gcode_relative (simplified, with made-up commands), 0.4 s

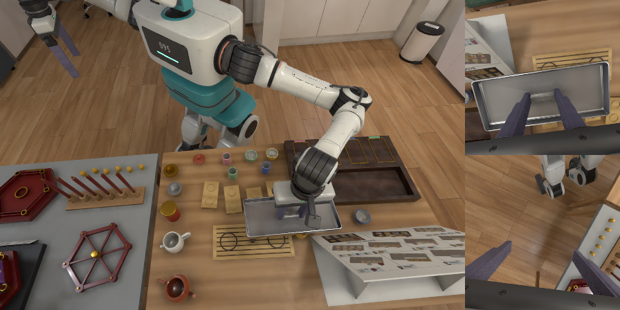R 325 -326 301, 0 0 -100, 51 86 0, 128. L 266 565 150, 1 0 -100, 69 -72 1, 49. Base. Camera 525 590 783, -41 -37 -83, -63 78 -3

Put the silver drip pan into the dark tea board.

T2 G91 G1 X-85.9 Y39.5 Z-15.3 A0.1 B0.1 C-0.6 S39.4
